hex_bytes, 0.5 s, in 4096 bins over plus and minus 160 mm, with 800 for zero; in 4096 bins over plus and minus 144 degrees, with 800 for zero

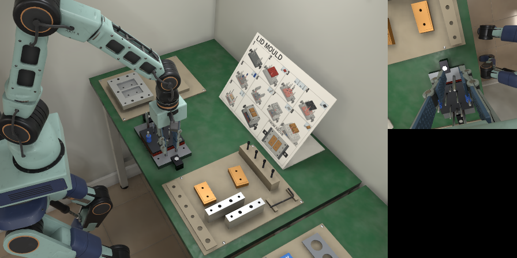R -66 933 802, 0 100 0, -87 0 -50, 32. Base. Camera 1059, 1 73 68, 100 -1 0

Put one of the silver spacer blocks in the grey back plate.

800800800800800800C5697C3DC801
